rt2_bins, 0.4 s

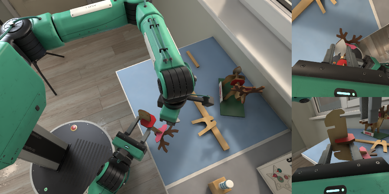R 504 133 127, 26 97 -1, 97 -26 1, 45. L 597 157 179, 1 -2 -100, -12 -99 2, 30. Base. Camera 612 -102 798, -17 45 -88, 96 26 -6

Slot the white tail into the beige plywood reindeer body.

0 128 128 128 128 128 128 173 102 109 146 127 128 103 254 128 128 128
